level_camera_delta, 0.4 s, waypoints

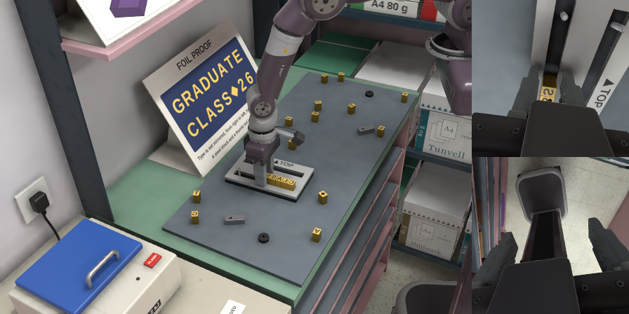R 751 630 1215, 0 100 0, 99 0 -12, 94. L 12 876 1042, 0 100 0, 47 0 88, 30. Base. Camera 1783, -4 61 79, 100 7 0

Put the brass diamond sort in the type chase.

R500500500500500500500 L514471492500487500500 B500500500
